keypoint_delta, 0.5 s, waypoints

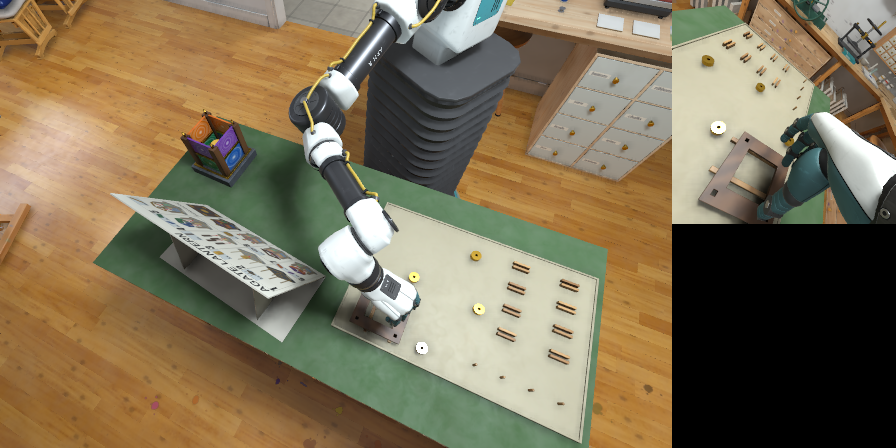R 95 713 189, 0 100 0, 91 0 -42, 67, tips 15 -14 122, 21 85 125, 4 51 125, -12 51 122, -28 53 109. Base. Camera 823, -3 88 47, 100 4 0

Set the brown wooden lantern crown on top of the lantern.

R500500500511500494489500505t500509502i500490500m500500500r500500500l500500500 B500500500
